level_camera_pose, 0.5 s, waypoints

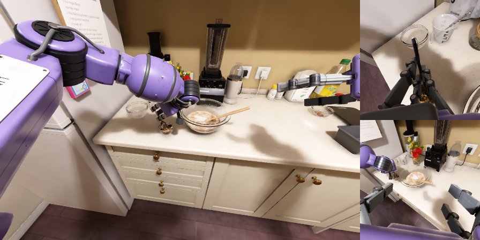R 305 151 328, -43 54 72, 90 27 34, 128. L -109 361 532, -57 67 48, 64 1 76, 8. Camera 453, 0 60 80, 100 0 0
R576538332457554572590527534128 L473590383443567548564501576008

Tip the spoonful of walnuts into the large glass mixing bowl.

L468594382454586523547502588000
